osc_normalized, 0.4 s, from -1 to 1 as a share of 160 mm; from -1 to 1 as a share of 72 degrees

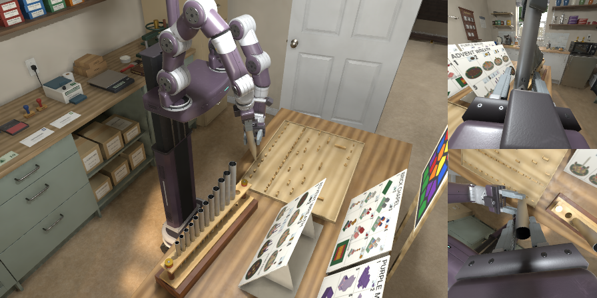R 358 -124 388, -3 33 -94, 59 -76 -28, 30. L 357 -72 267, 31 -95 9, -94 -32 -14, 45. Base. Camera 810 -1109 1147, -38 67 -63, 87 49 0

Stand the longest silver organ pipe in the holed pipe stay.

[0.016, -0.024, 0.035, -0.006, -0.002, 0.021, 0.72, -0.097, 0.287, -0.027, 0.000, 0.000, 0.000, 0.04, 0.000, 0.000, 0.000]
